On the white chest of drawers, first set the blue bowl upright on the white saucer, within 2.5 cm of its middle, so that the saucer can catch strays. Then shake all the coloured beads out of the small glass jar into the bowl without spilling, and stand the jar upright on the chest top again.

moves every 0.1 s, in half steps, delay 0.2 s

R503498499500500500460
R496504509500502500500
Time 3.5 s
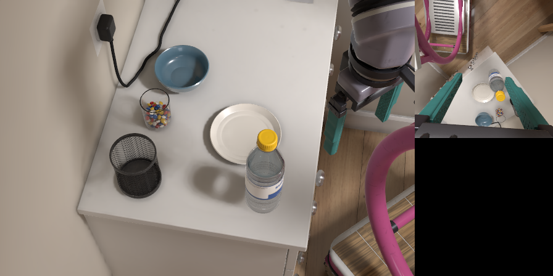C559 R546692365500600500417500444080e623587408

R483516525501506503500
R468526545502510505500
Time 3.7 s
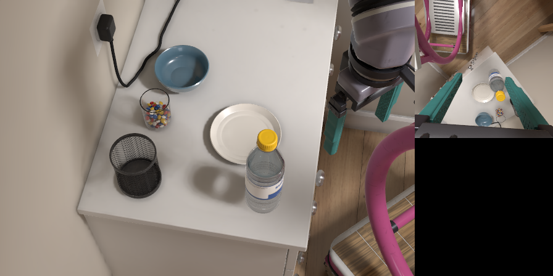C559 R546692365500600500417500444080e623587408

R459532563503516508500
R449536576504520510500
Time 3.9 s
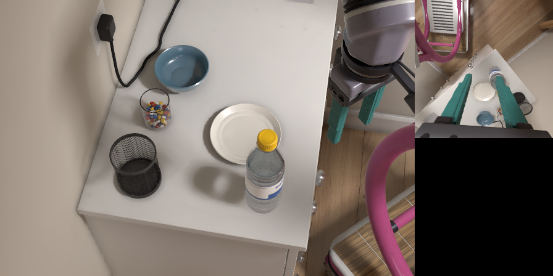C559 R544694369499600501416499446040e622587408

R443536585506524511500
R443536587507526514500
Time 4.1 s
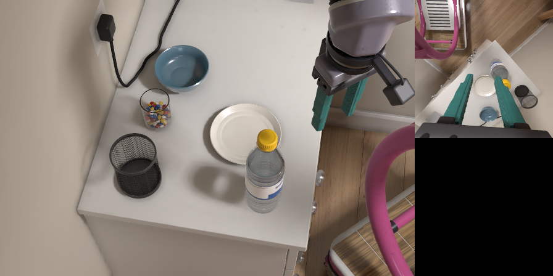C559 R538698377496600502412497452040e620588409

R443538587507526514500
R443540585507528514500
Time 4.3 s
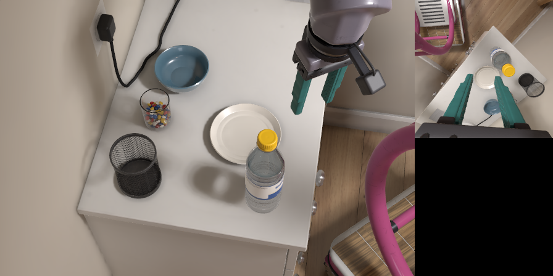C559 R532702386492600505408495461040e617589410

R444544583507528516500
R445548581507528516500
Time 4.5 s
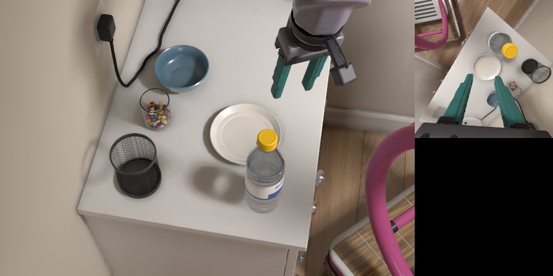C559 R525707396488599509405491470040e614591410

R448552580508530516500
R448556578508528516500
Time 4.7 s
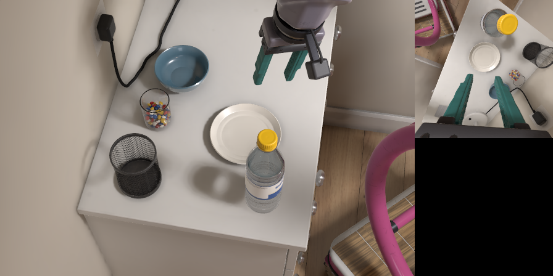C559 R519712405484598513403486480040e610593410

R452560575507528514500
R452566573507526514500
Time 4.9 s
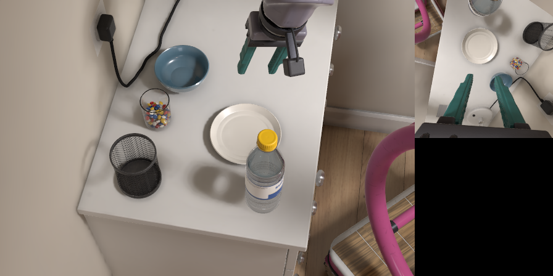C559 R513719414480596518402481491040e604597408

R454570570507526514500
R459568563505522513500
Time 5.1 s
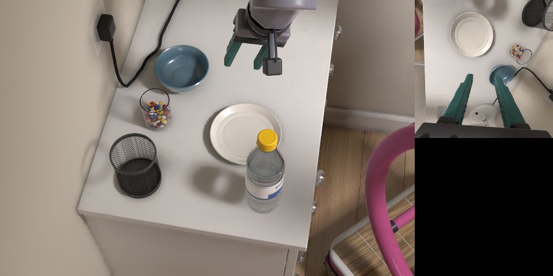C559 R508726423477595522403477501040e598602407

R464564556504518510500
R474554543503514508500
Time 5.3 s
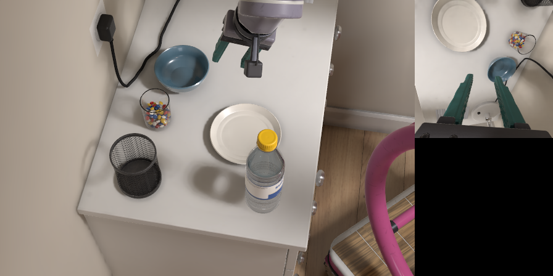C559 R502734430475593527404472509040e592608405

R482540527502510505500
R491524511502506505500
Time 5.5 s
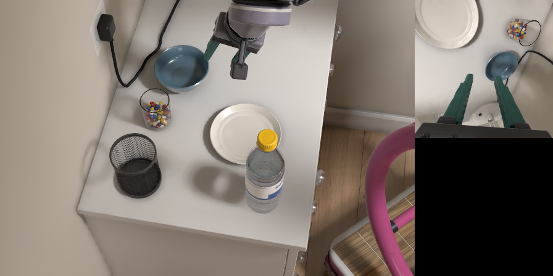C559 R499741436474592530406469515040e586614404

R497508503501502503500
hold
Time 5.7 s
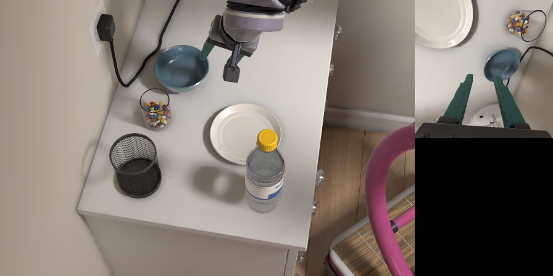C559 R497745439474591531407467518040e582619403

hold
hold
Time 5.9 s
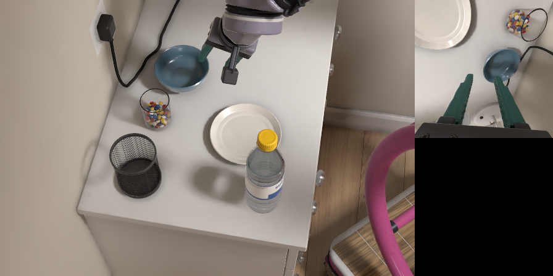C559 R496746439474591532407467518040e581620402

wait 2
R504494500
hold
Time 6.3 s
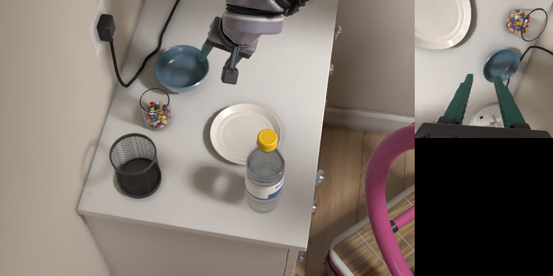C559 R497746439473591532407467518040e581620402

hold
R502502501
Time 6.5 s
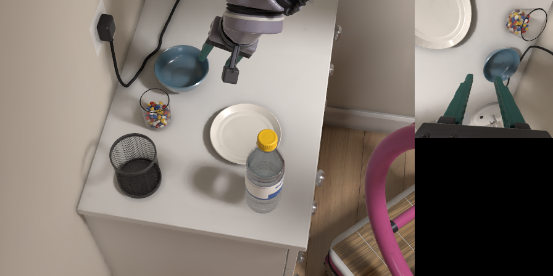C559 R497745439473591531407467518040e582620402

R496520505
R491540511
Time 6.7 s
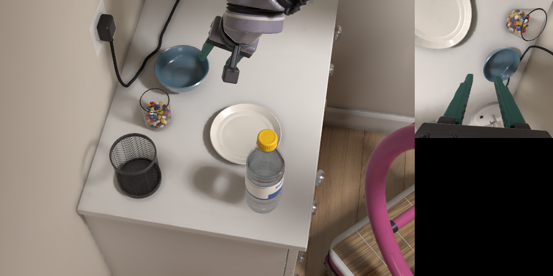C559 R497745439473591531407467518040e582619402

R487554516
R483560519
